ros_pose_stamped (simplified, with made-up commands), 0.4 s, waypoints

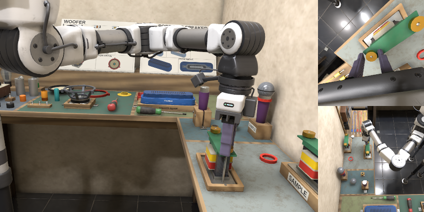R 627 -143 97, 0 0 -100, 69 72 0, 33. Base. Camera 316 -563 329, 32 90 -29, 94 -32 5
pose: {position: {x: 0.6274, y: -0.1431, z: 0.0967}, orientation: {x: 0.372, y: 0.928, z: -0.001, w: 0.001}}
gripper: {position: 0.0327}
base: {forward: 0.0000, left: 0.0000, turn_left: 0.000}

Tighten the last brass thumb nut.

pose: {position: {x: 0.6283, y: -0.1432, z: 0.0964}, orientation: {x: -0.092, y: 0.996, z: -0.001, w: 0.002}}
base: {forward: 0.0001, left: 0.0000, turn_left: 0.000}
